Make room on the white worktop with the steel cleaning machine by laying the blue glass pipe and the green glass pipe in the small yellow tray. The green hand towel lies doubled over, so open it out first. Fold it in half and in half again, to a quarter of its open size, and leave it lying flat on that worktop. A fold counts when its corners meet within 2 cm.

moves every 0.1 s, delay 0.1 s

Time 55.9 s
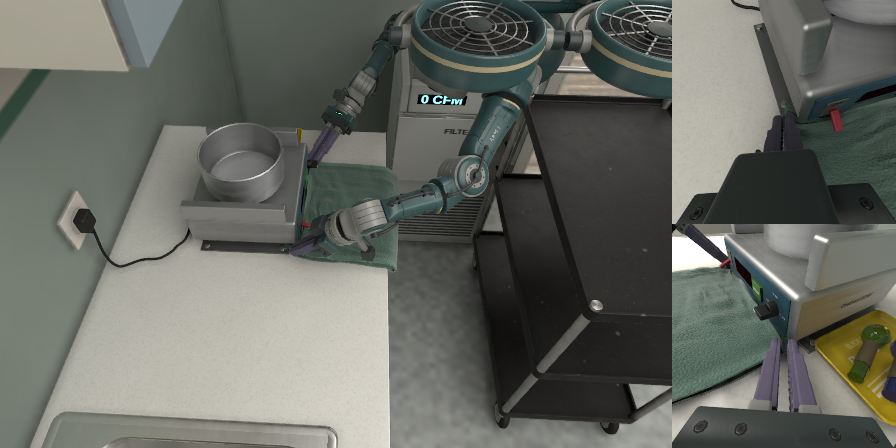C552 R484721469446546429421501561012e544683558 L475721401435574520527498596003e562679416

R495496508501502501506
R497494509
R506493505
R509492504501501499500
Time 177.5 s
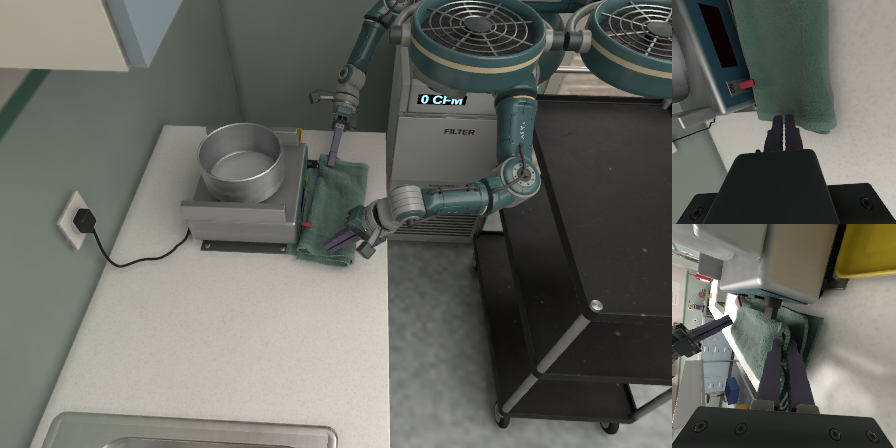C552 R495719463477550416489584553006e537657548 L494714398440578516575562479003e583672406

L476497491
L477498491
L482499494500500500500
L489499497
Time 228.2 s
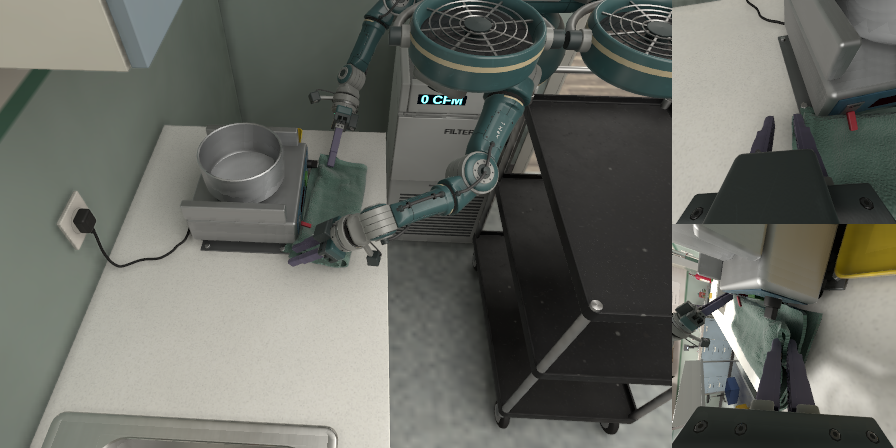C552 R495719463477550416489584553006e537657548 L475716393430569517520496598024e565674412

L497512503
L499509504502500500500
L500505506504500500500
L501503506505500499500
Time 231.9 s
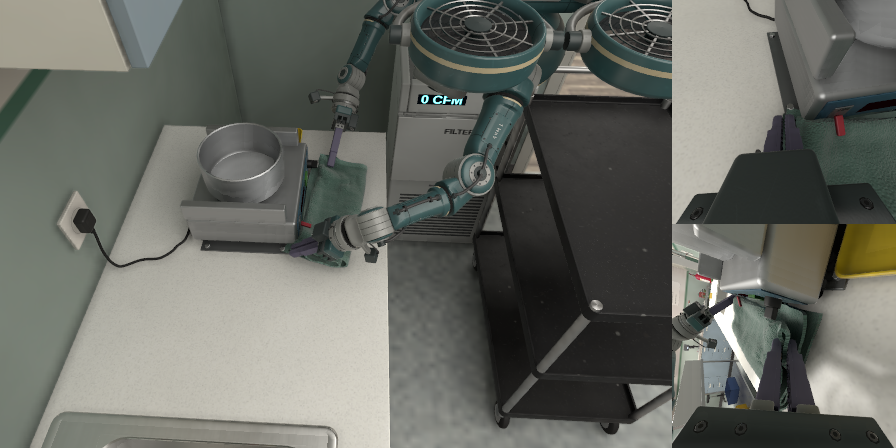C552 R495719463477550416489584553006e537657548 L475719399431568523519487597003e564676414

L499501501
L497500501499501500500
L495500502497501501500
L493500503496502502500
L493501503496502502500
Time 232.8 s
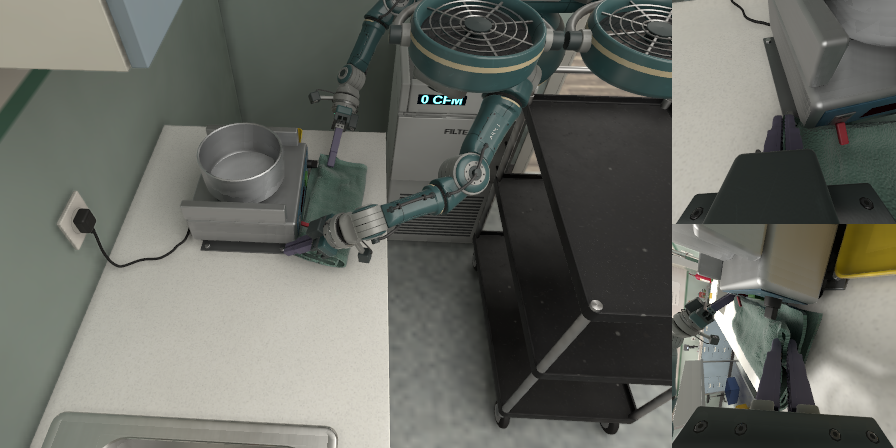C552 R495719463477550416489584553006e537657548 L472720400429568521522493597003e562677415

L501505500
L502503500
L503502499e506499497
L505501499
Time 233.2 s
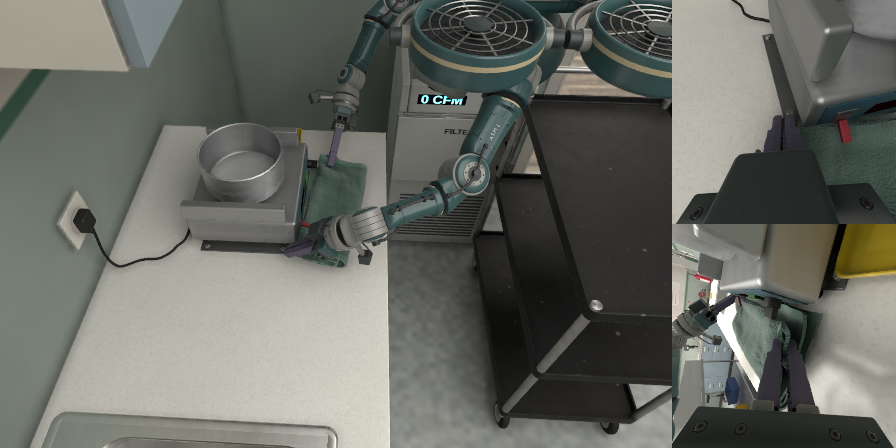C552 R495719463477550416489584553006e537657548 L472722400429567521522493597003e562678415

L505501499
L504501500
L503500499
hold
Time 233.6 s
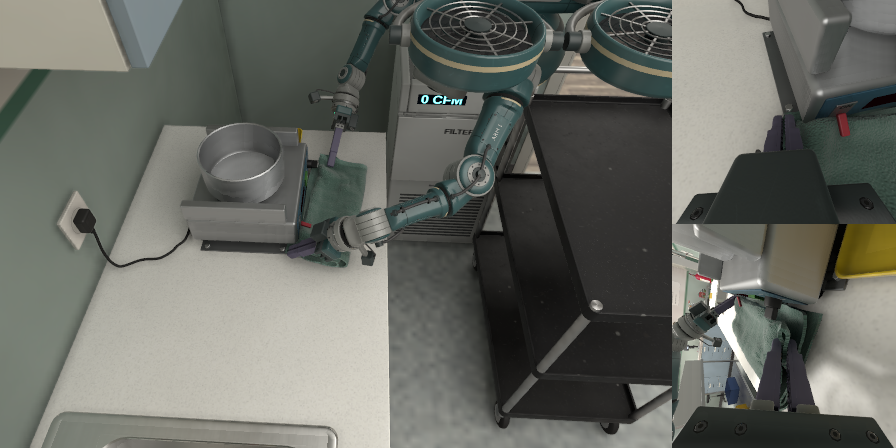C552 R495719463477550416489584553006e537657548 L474722400429567521522493597003e565678414

hold
hold
L500501500500500500511
hold
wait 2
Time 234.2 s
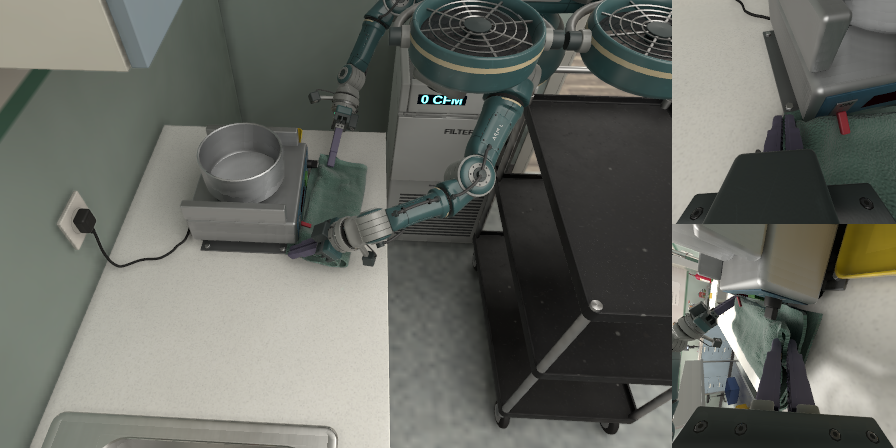C552 R495719463477550416489584553006e537657548 L474722400429567521522493597003e565678414

hold
L500500500
hold
L500500499
L499500498
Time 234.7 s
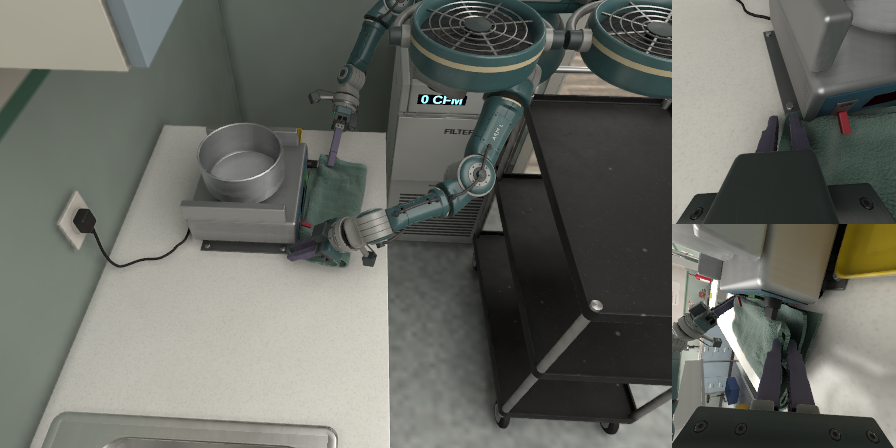C552 R495719463477550416489584553006e537657548 L474722399429567521522493597014e565677414

hold
hold
hold
L500500499
L500498499
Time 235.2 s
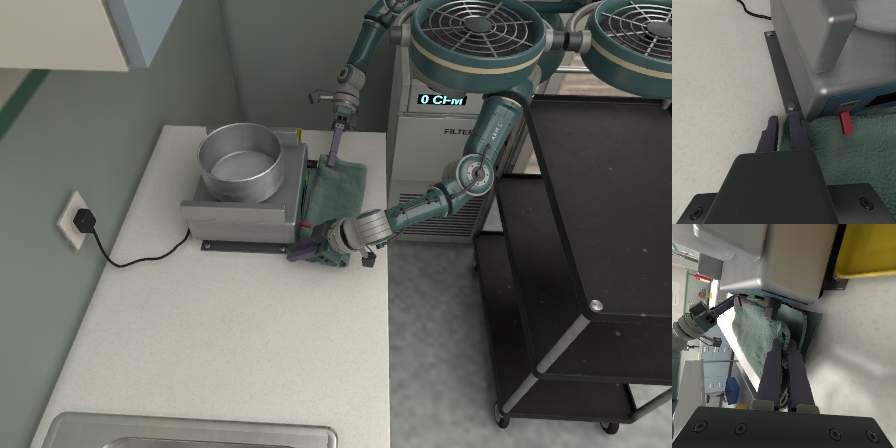C552 R495719463477550416489584553006e537657548 L474722399429567521522493597014e564677414

L500496499
L500493499
L500491498
L500490496
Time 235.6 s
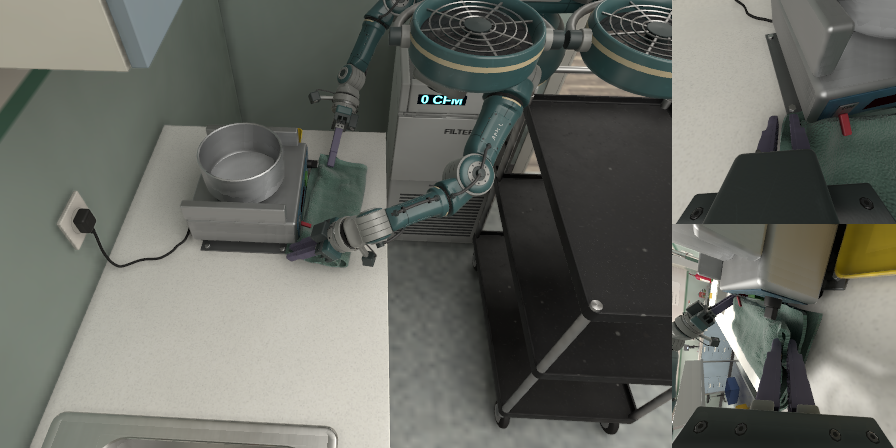C552 R495719463477550416489584553006e537657548 L474720398429567521522493597014e564677414

L501490493500500500503
L501490490499500500503
L503489489498500499507
L506488487494501498500
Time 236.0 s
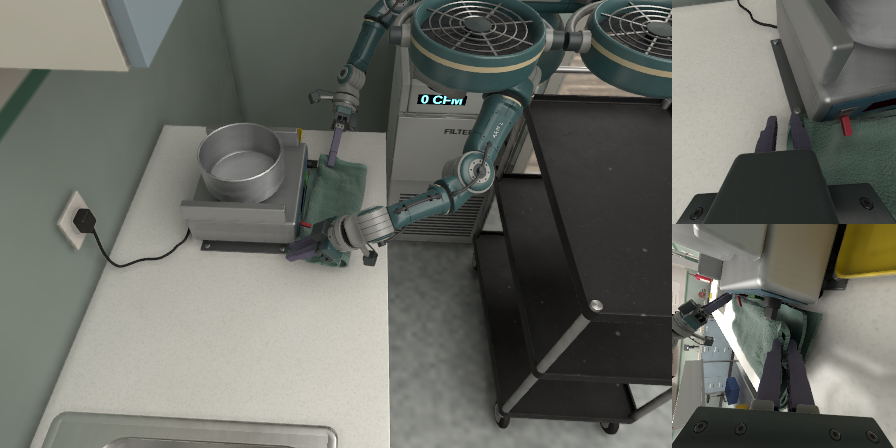C552 R495719463477550416489584553006e537657548 L474716395429568521522494597021e563674413

L509487485490502497503
L511487484488503496500
L513487485488503496500
L517489488490502497500
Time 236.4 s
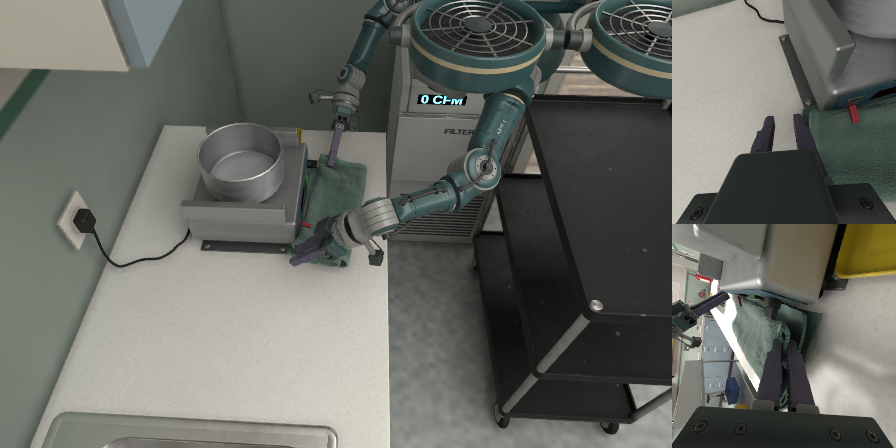C552 R495719463477550416489584553006e537657548 L478711389433573513525506597024e565671411

L520493492494501498500
L518496497
L514497499
L507498500500500500500
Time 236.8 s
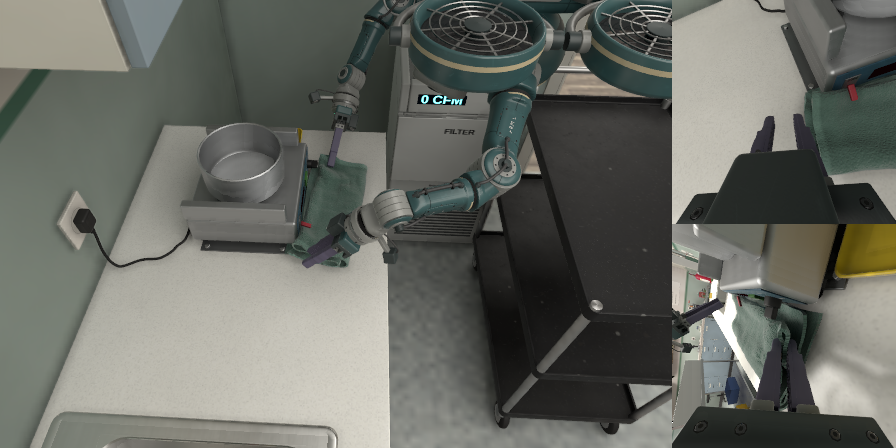C552 R495719463477550416489584553006e537657548 L485708387435575509527512596024e573667407

hold
L500500501
hold
hold
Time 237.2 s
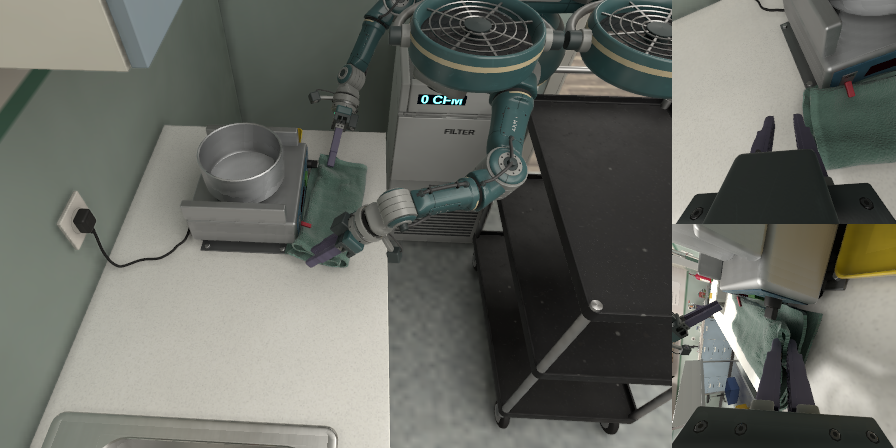C552 R495719463477550416489584553006e537657548 L486708387435575508527512596024e575666406

hold
R500500498500500501500
R500499497
R500499494501499501500e501503496
R499499493501499502500
R499501494
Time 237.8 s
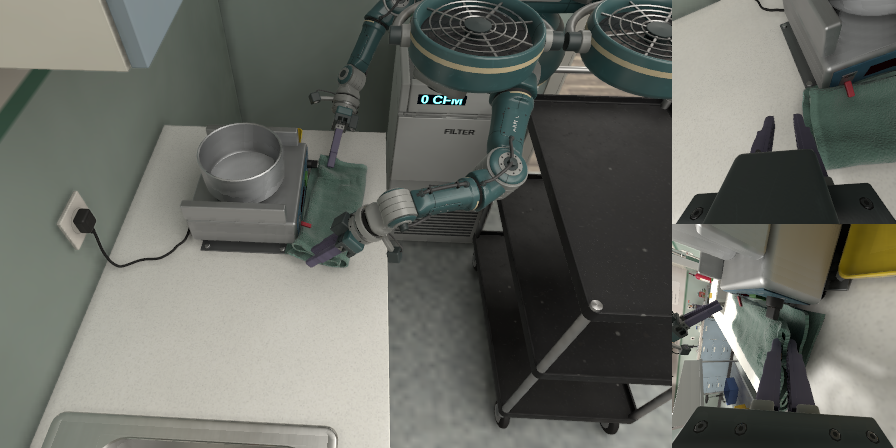C552 R495719461477550417488584554006e537657547 L486708387435575509527512596024e575666406

R500503496500499501500
R501504499
R502504499
R504503499
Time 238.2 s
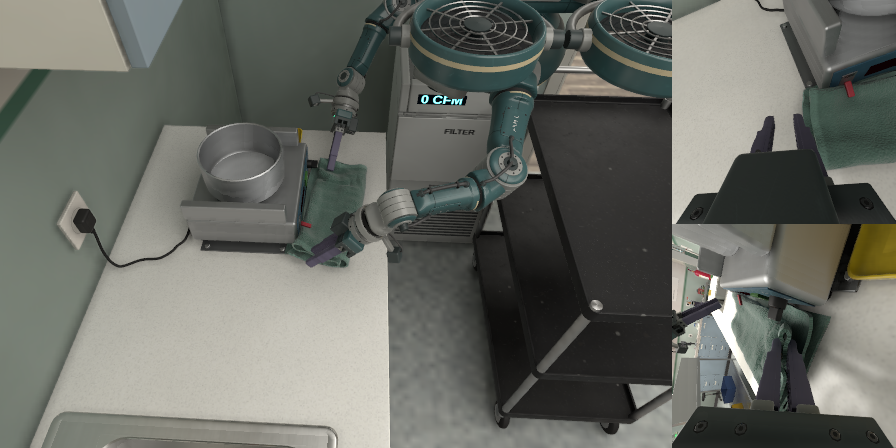C552 R495720460477550416485583554006e538659545 L486708387435575508527512596024e575666406

R506502499499499500500
R508501499
R509500499
R510500499500499500500
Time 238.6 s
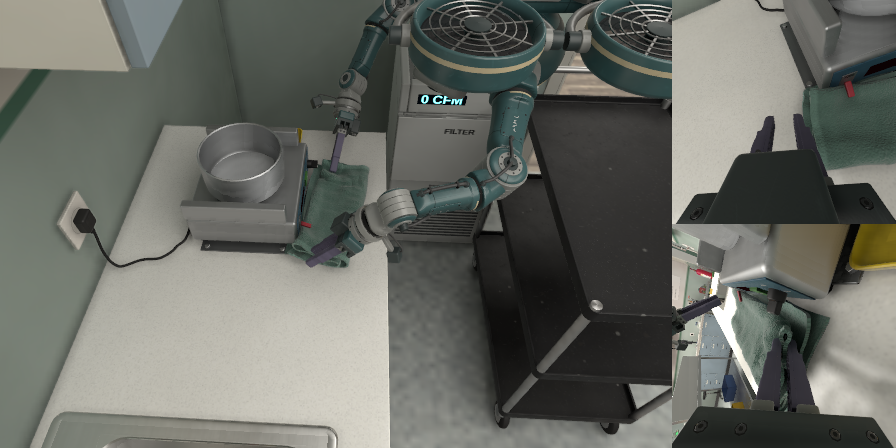C552 R497720459478549416485584553006e538660547 L486708387435575509527512596024e575666406

R509500499
R509500499499498500500
R508500498
R506496500
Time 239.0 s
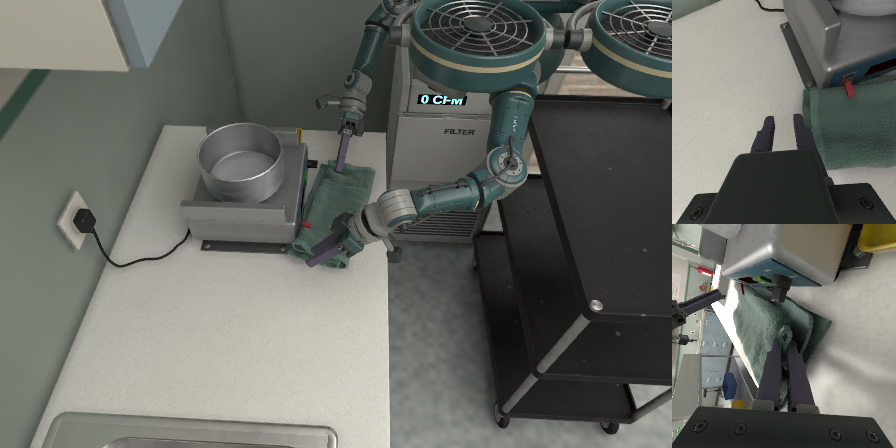C552 R500720459479549415484584552006e537660549 L486708387435575509527512596024e575666406

R504492501
R502487503
R499485503
R496487504
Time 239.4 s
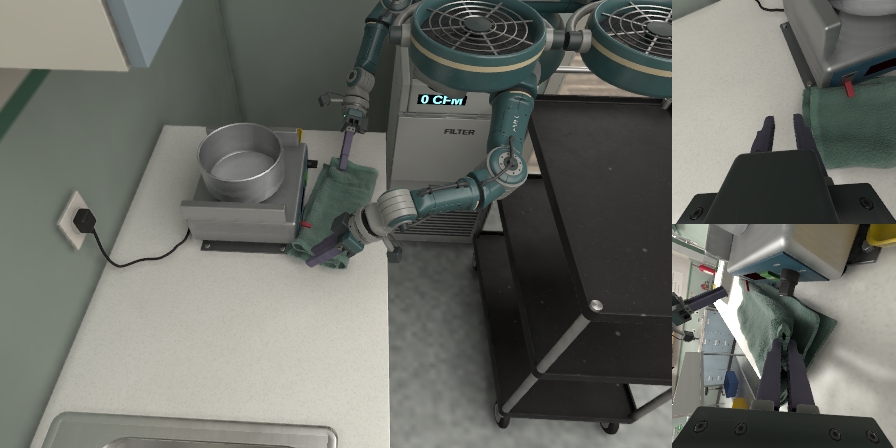C552 R502717459480549415484584552006e537659552 L486708387435575509527512596024e575666406

R493491504499501498500
R490497504499503497500
R488501504499504496500
R489504504499504495500
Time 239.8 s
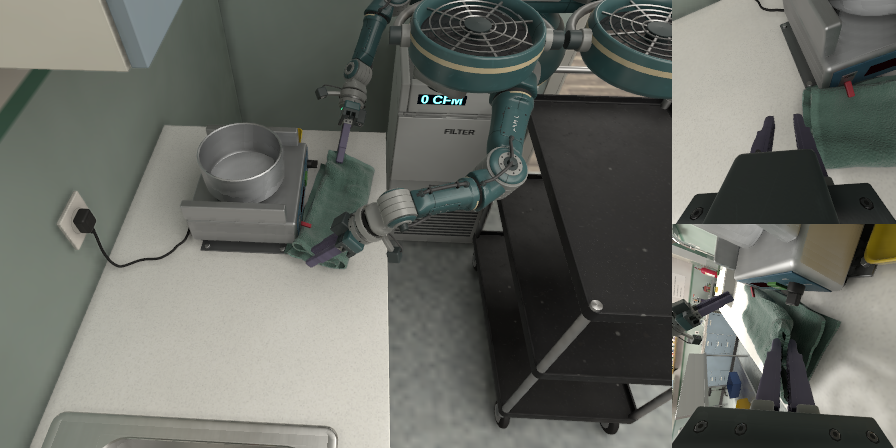C552 R500714461480548415486585551006e536655552 L486708387435575509527512596024e575666406

R491505503499505494500
R494508502499506493500
R497510501499506492500
R498509501499505493500
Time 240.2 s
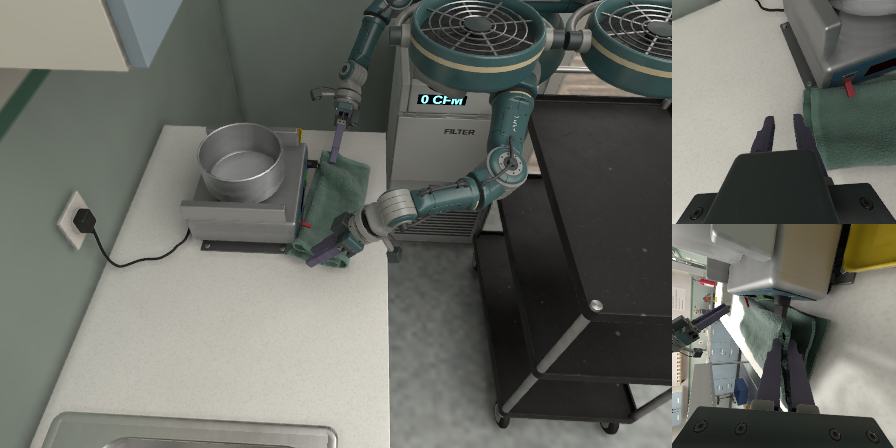C552 R496716462478549416496586551006e537655550 L486708387435575508527512596024e575666406

R499507501500504495500
R500504500500502497500
hold
R500500500
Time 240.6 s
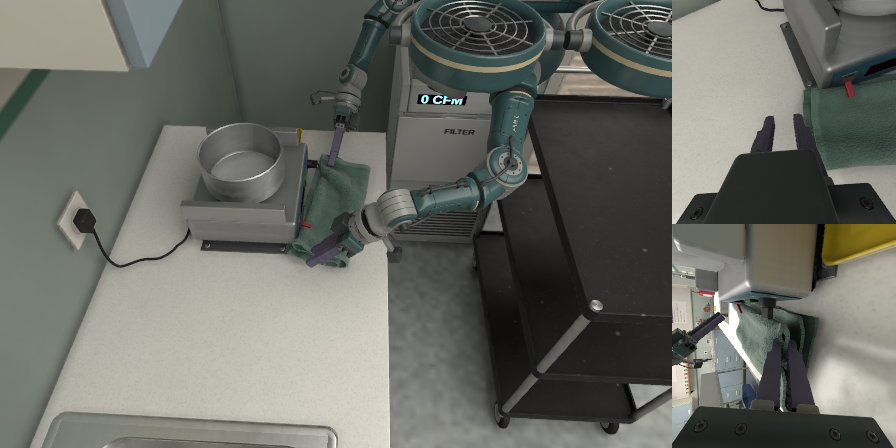C552 R495719462477550417505586550006e537657549 L486708387435575508527512596024e575666406

hold
hold
R499500500
R498500499
R497499499
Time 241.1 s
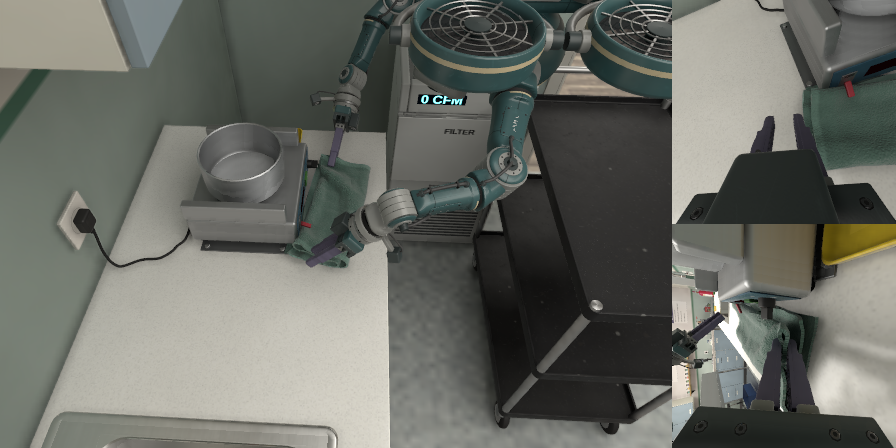C552 R495719462477550416506586550006e537657548 L486708387435575509527512596024e575666406

R497499499
R497499499
R498500499500500500512
hold
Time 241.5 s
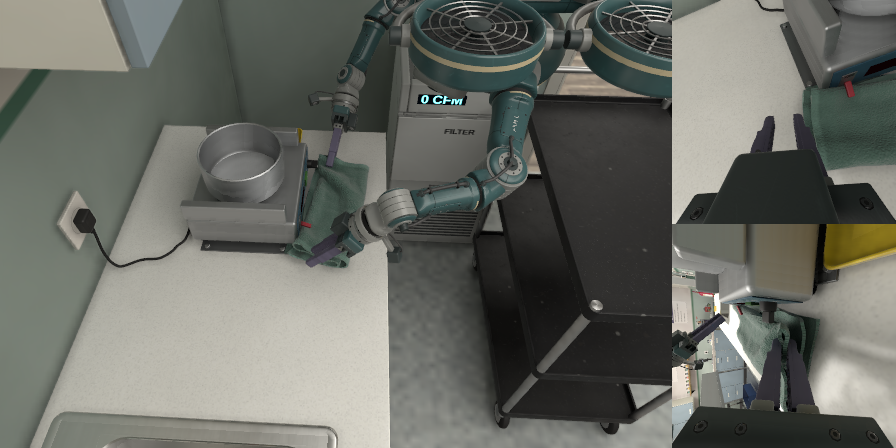C552 R494718462477550416506586550006e537657547 L486708387435575509527512596024e575666406

hold
hold
hold
hold
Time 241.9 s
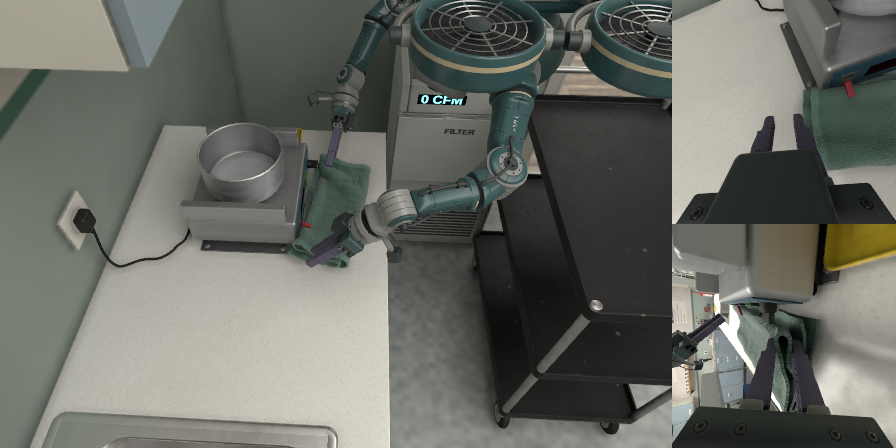C552 R494718462477550416506586550018e537657547 L486708387435575508527512596024e575666406

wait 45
R500500501
R501500504
R501500507
R502501509
R502501510
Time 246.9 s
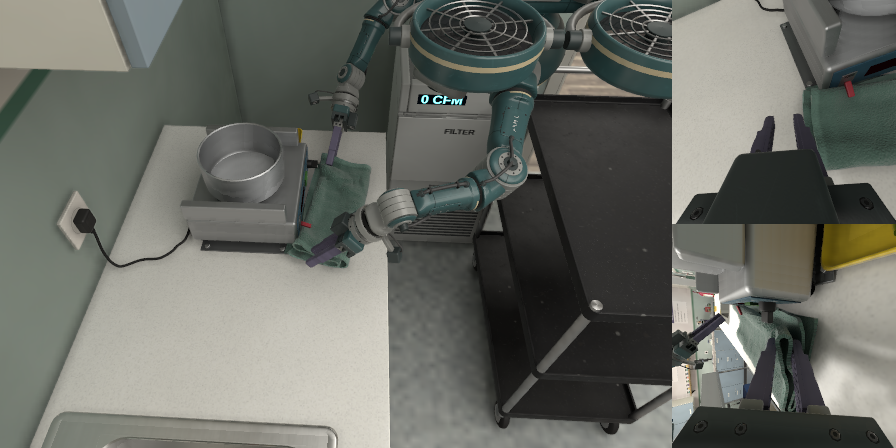C552 R494718463477550416506586550018e537656548 L486708387435575509527512596024e575666406

R503501511
R503500512
R503499513
R503499514501499501500
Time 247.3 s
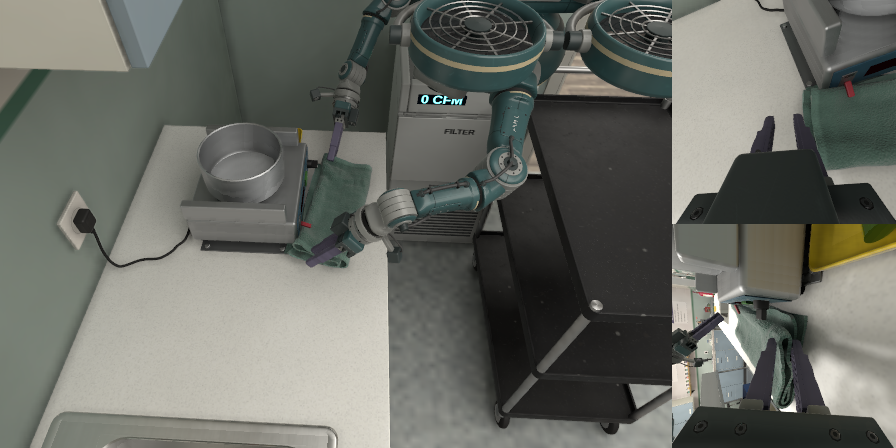C552 R495719467477550417506586550018e536656554 L486708387435575509527512596024e575666406

R503497513502498504500
R502494510505493513500
R501491507508489521500
R501490505510487526500
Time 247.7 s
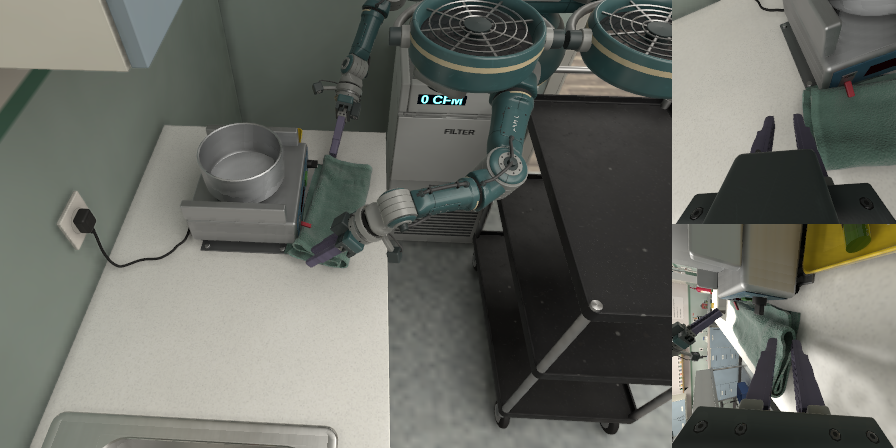C552 R496717472476551417497585553018e535655560 L486708387435575509527512596024e575666406

R501489505510487526500
R500491504508488522500
R500493502506491517500
R500497501503495509500
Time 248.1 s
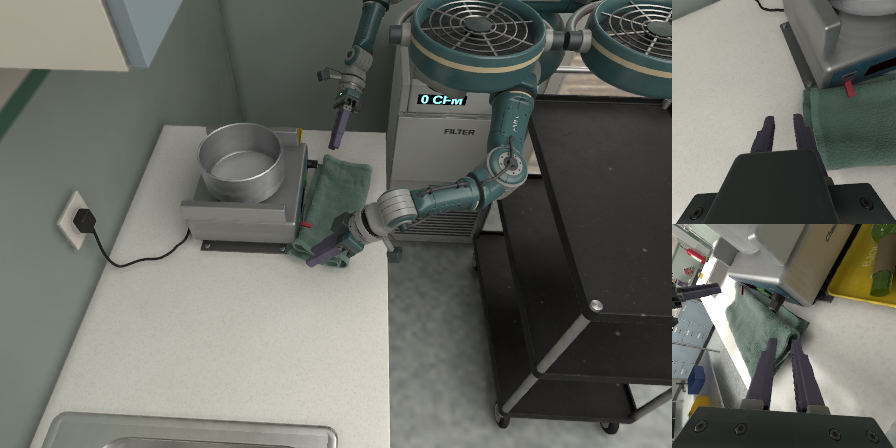C552 R497713474473553420461570560018e535652564 L486708387435575509527512596024e575666406

R501499500501498503500
hold
R500500500
hold
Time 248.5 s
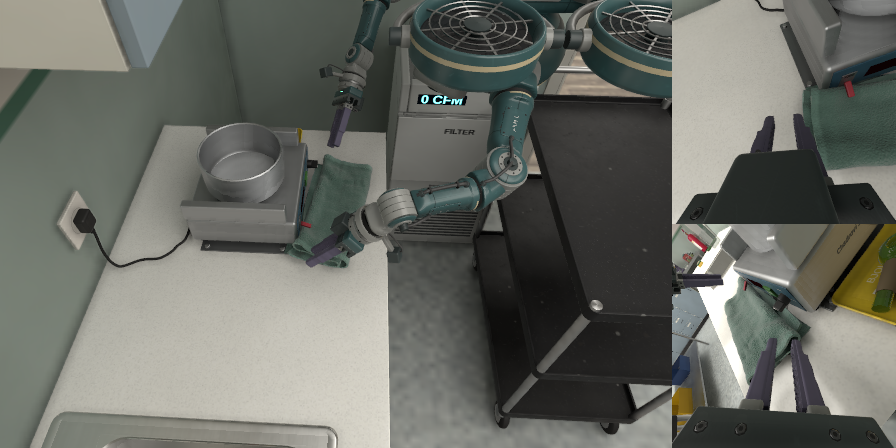C552 R497713475472553420452565560018e535652565 L486708387435575509527512596024e575666406

R499500500499501498500
R499501499498503495500
R499501498497505491503
R499502497496507486500
R498502496495509483500
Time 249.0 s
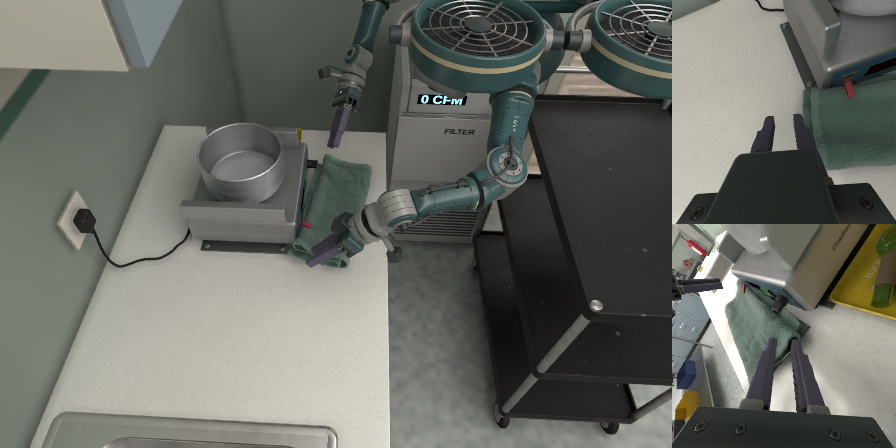C552 R496713474472553420457568560018e535652564 L486708387435575509527512596024e575666406

R497503496495509483500
R498503496495509484500e500499490
R498503495495508485500e500502491
R498504494496506489500
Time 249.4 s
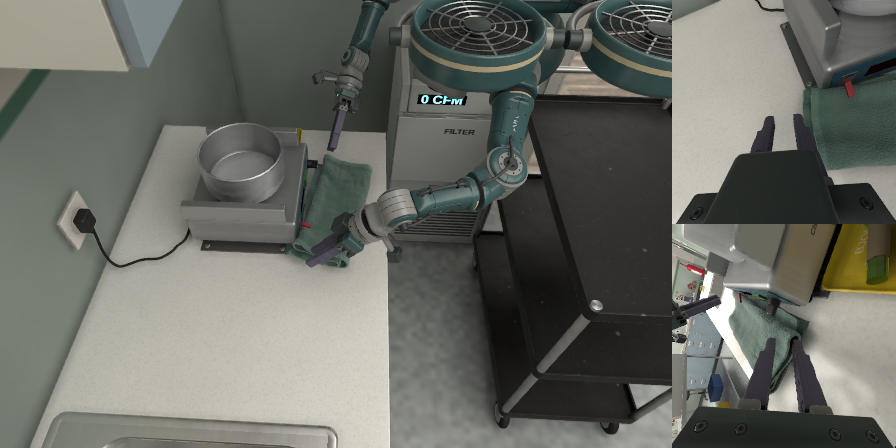C552 R496714473475553419480579558021e535650559 L486708387435575508527512596024e575666406

R497505493498503494500
R498506492
R497505491
R498505492
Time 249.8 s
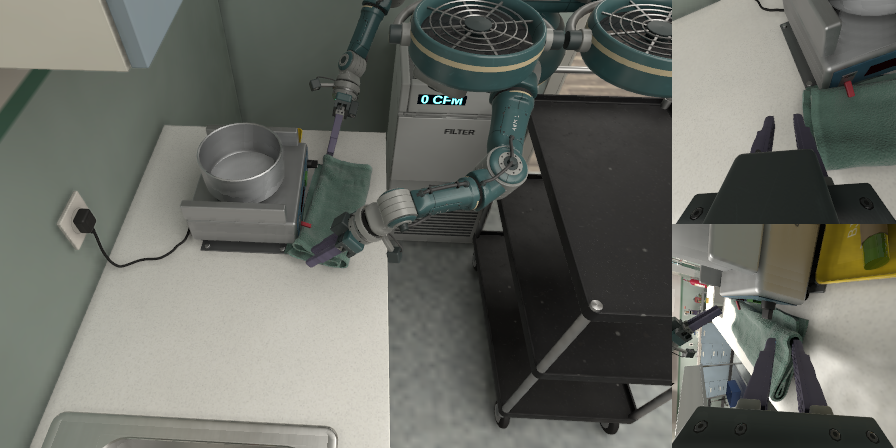C552 R495716470476553418494583555021e536651555 L486708387435575508527512596024e575666406

R498504493
R499503496
hold
hold
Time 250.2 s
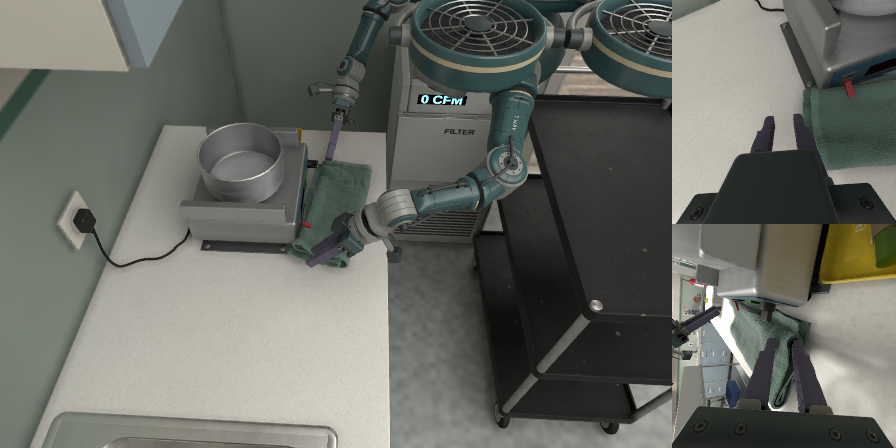C552 R494717467476553418494583556021e536653552 L486708387435575508527512596024e575666406

R500500500500500500485
hold
hold
hold
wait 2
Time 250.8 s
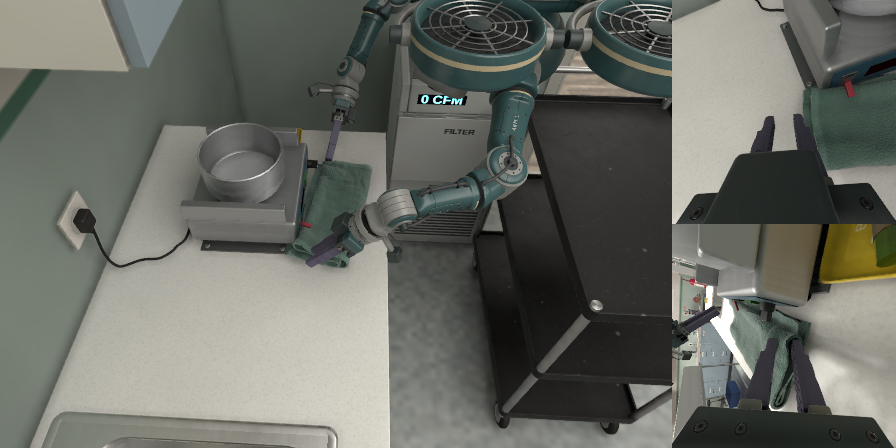C552 R494717467476553419494583556015e536653551 L486708387435575509527512596024e575666406

hold
hold
hold
R498500500
R496499499
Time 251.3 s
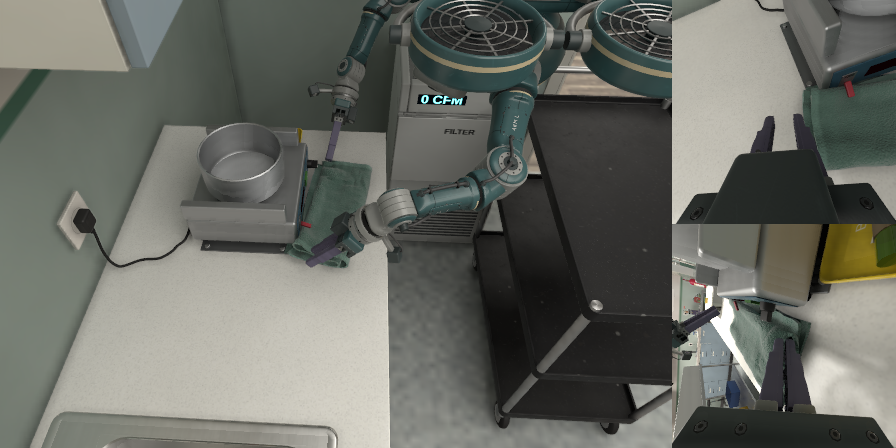C552 R494717467476553419494583556002e536653551 L486708387435575509527512596024e575666406

R494499498
R493499498
R492500499
R492501500
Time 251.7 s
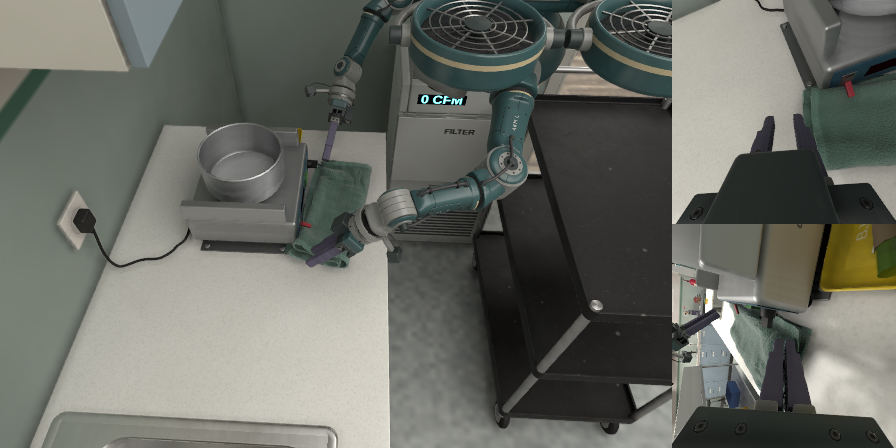C552 R492717467476553419494583556002e537653549 L486708387435575508527512596024e575666406

R492503500e502508498
R493503500
R494503500
R496502500
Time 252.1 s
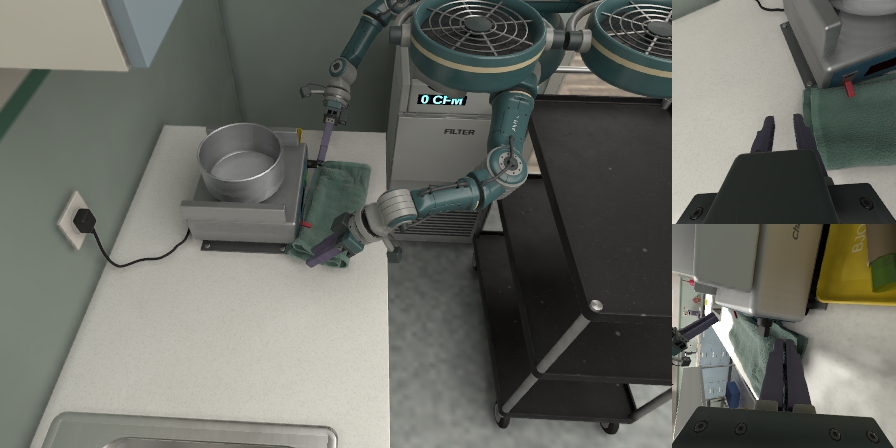C552 R489718467476553419494583556002e537656547 L486708387435575508527512596024e575666406

R497501500
hold
hold
hold
R501499502
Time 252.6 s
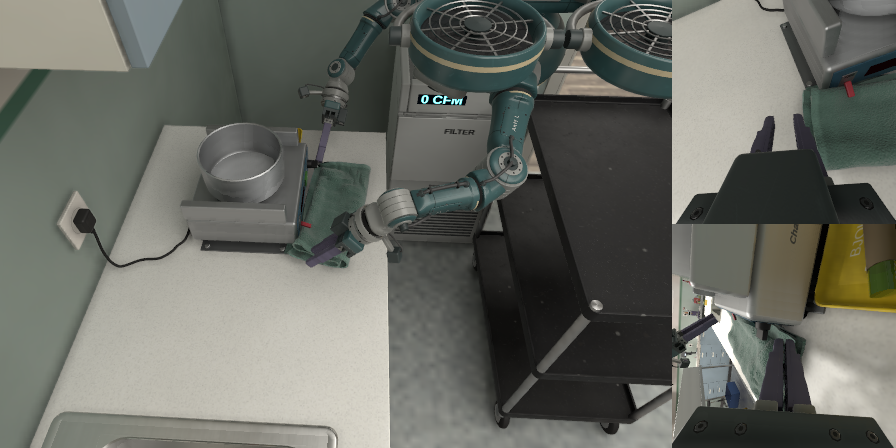C552 R488718467476553419494583556002e538657546 L486708387435575508527512596024e575666406

R501498505
R502496509
R503495511500500500517
R504495513500499501500
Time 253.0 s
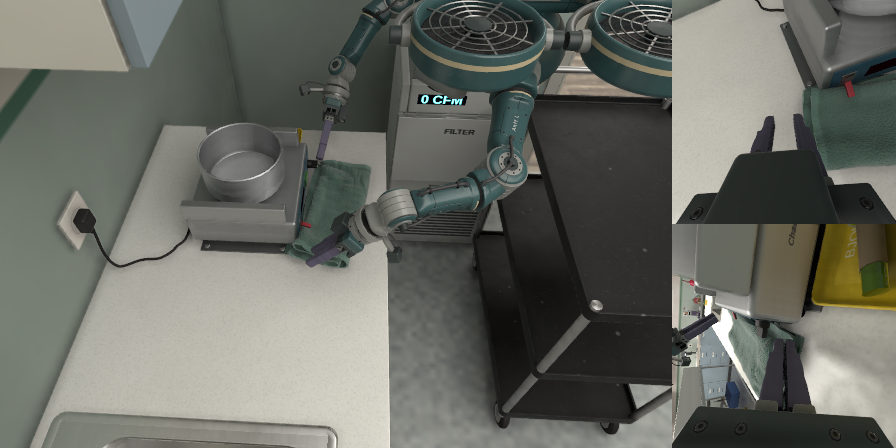C552 R488717469476553419494583556002e537655548 L486708387435575509527512596024e575666406

R506497515500498503534
R507499517500497505500
R509500518499497506500
R508501515499497505500
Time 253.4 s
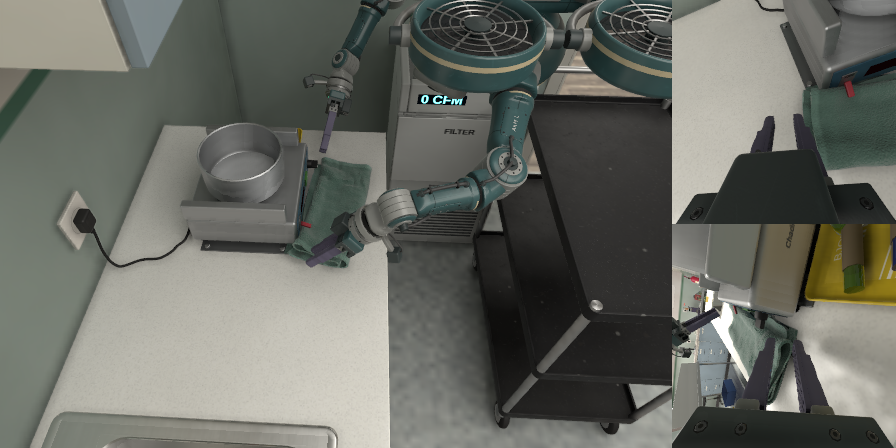C552 R490716474476552418490583555023e535653557 L486708387435575509527512596024e575666406

R506501511500498504500
R503501505500498502500
hold
hold
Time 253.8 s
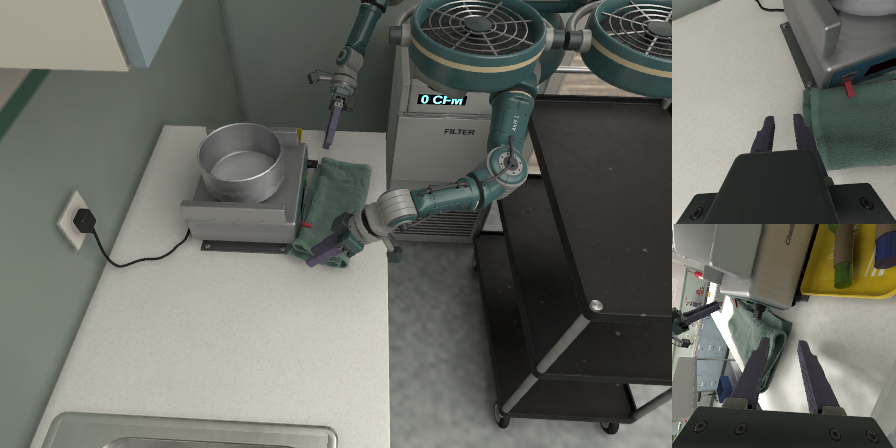C552 R493717479475550417483582555036e535654564 L486708387435575509527512596024e575666406

R500500500
hold
R500499499500501499486
R501497497500502497500
R503494493500504494473
R505492490499505491500
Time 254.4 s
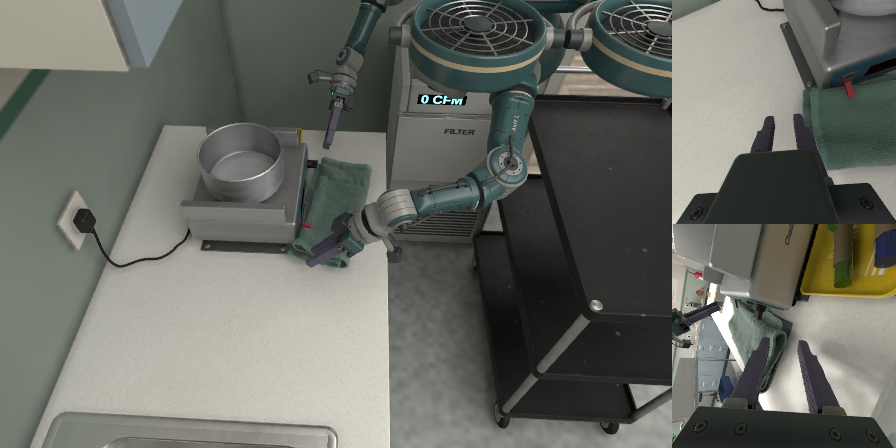C552 R493716479476550417485583554036e535654564 L486708387435575509527512596024e575666406

R506491488499506490477
R506492487499506490500
R505494485499505492500e500496489
R503497482e500501485
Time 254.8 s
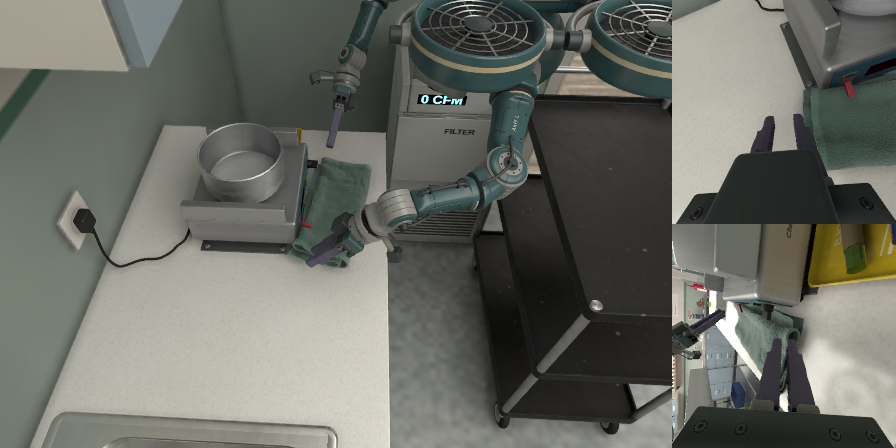C552 R495713474476552418500584554002e535649560 L486708387435575508527512596024e575666406

R502501481e501504484
R501504483e501506484
R500508488e501509488
R499512494e501511492
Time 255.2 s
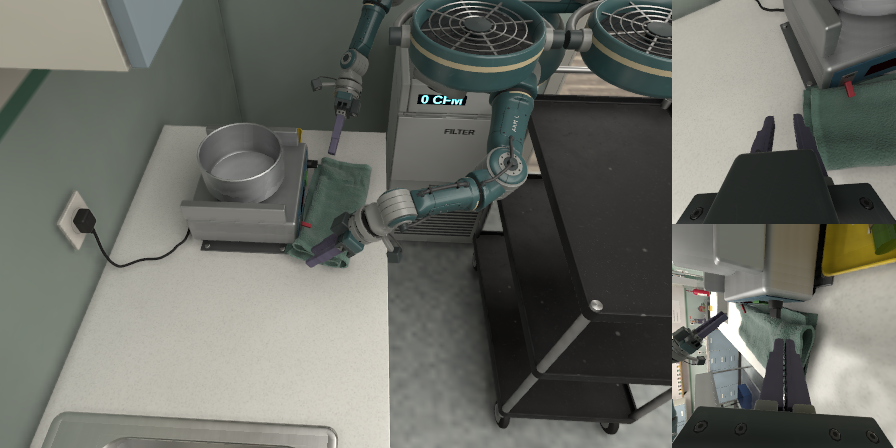C552 R496713467476553419504584553002e536650555 L486708387435575508527512596024e575666406

R499513498e501511496
R497510500e501509497
R494506500
R492503501
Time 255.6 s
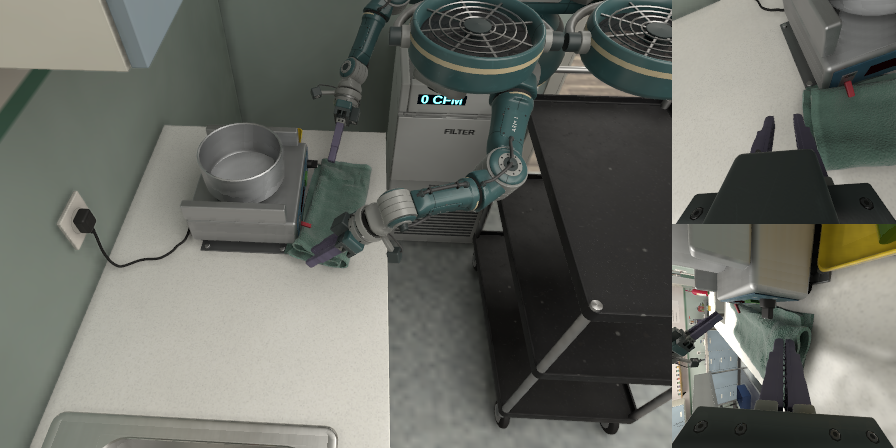C552 R495717466476553419504584553002e536654552 L486708387435575508527512596024e575666406

R491502501
R491500501
R490500501
R490500502
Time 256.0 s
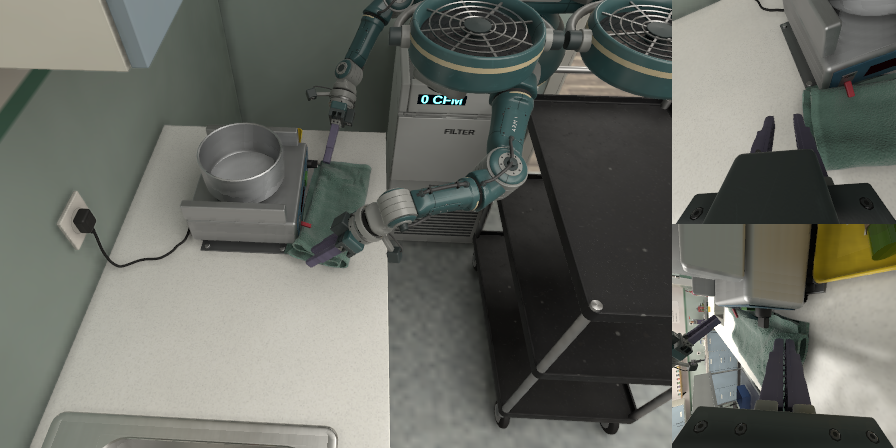C552 R492718466476553418504584553002e537655549 L486708387435575508527512596024e575666406

R492499502
R494497502
R495493502
R498490502
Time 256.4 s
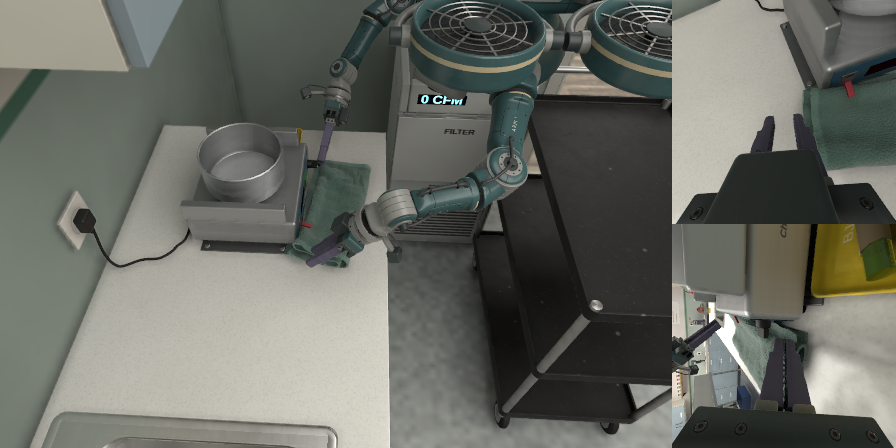C552 R489718467476553419504584553002e537655547 L486708387435575508527512596024e575666406

R501489505
R503490509
R505492513500500500513
R507495516500499501500
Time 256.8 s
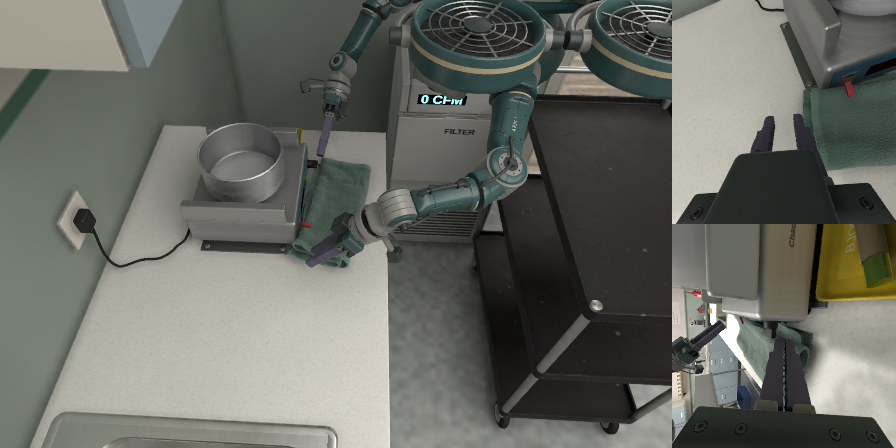C552 R489714469476553419504584553002e537651550 L486708387435575509527512596024e575666406

R508498518501497505534
R507503518501494510500
R506506517501492512500e498512528
R504506513501493511500
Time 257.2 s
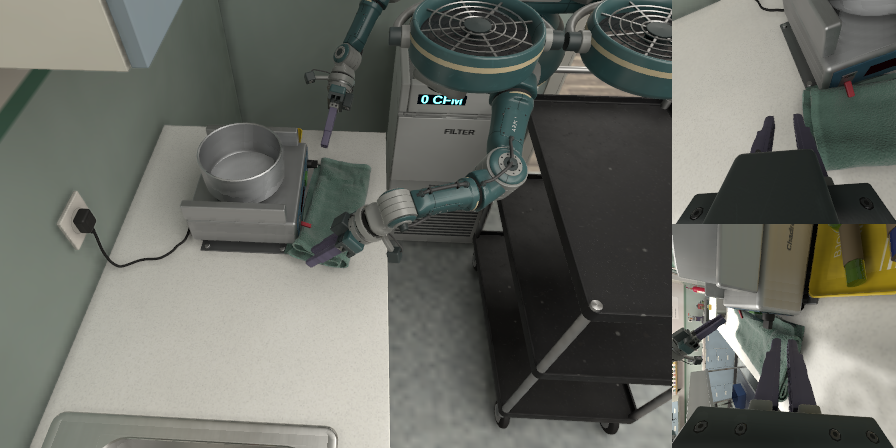C552 R491713475475552418497584554012e535650559 L486708387435575509527512596024e575666406

R503504508501495508500
hold
hold
hold
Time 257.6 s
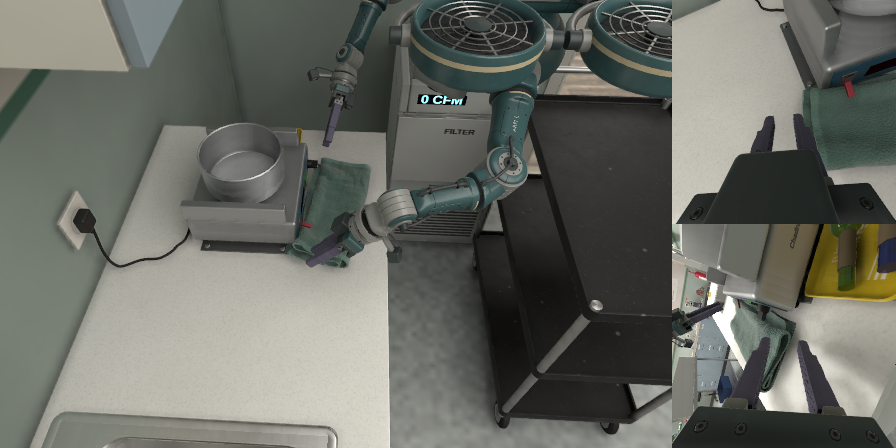C552 R493715479475550417483582555036e535653565 L486708387435575509527512596024e575666406

R500500499498501498500
R501501497495502497500
R502502495492503494500
R503503493490504493497
